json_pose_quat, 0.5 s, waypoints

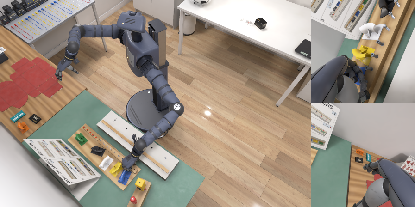R 567 17 334, 0 0 -100, 100 0 0, 96, tips 15 -12 123, 21 106 124, 4 106 125, -13 107 122, -28 104 102. L 453 663 26, 2 25 -97, -100 9 0, 0, tips 17 -35 107, 19 -55 108, 6 -43 74, -10 -40 66, -21 -39 59. Base. Camera 471 1151 1444, -23 -50 -84, -88 47 -3
{"right": {"position": [0.567, 0.017, 0.334], "rotation": [0.000, 0.707, 0.707, 0.000], "gripper": 0.096, "thumb": [0.015, -0.012, 0.123], "index": [0.021, 0.106, 0.124], "middle": [0.004, 0.106, 0.125], "ring": [-0.013, 0.107, 0.122], "little": [-0.028, 0.104, 0.102]}, "left": {"position": [0.453, 0.663, 0.026], "rotation": [0.093, -0.669, 0.732, 0.083], "gripper": 0.000, "thumb": [0.017, -0.035, 0.107], "index": [0.019, -0.055, 0.108], "middle": [0.006, -0.043, 0.074], "ring": [-0.010, -0.040, 0.066], "little": [-0.021, -0.039, 0.059]}, "base": [0.000, 0.000, 0.000]}

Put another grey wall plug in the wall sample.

{"left": {"position": [0.453, 0.663, 0.034], "thumb": [0.018, -0.038, 0.105], "index": [0.019, -0.052, 0.106], "middle": [0.007, -0.043, 0.068], "ring": [-0.010, -0.040, 0.061], "little": [-0.020, -0.040, 0.055]}}
